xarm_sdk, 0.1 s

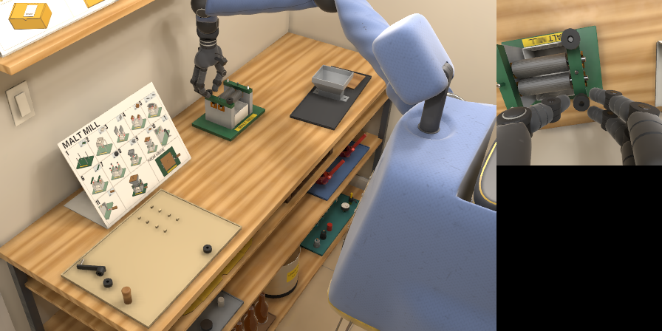R 952 -496 150, 0 0 -100, 25 97 0, 26, tips 0 -25 177, 15 24 178, -15 24 178. Base. Camera -146 1031 1297, 41 -67 -63, -85 -53 1
arm.set_servo_cartesian([951.9, -495.8, 150.1, 179.9, 0.2, 165.6])
arm.set_gripper_position(148)
arm.move_thumb(0.0, -25.1, 176.6)
arm.move_index(15.2, 23.9, 177.9)
arm.move_middle(-15.2, 23.9, 178.1)
base.move(0.0, 0.0, 0.0)

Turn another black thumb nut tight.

arm.set_servo_cartesian([953.1, -496.6, 151.2, 180.0, 0.2, 190.6])
arm.set_gripper_position(149)
arm.move_thumb(0.0, -24.9, 176.5)
arm.move_index(15.2, 23.7, 177.9)
arm.move_middle(-15.2, 23.2, 178.1)
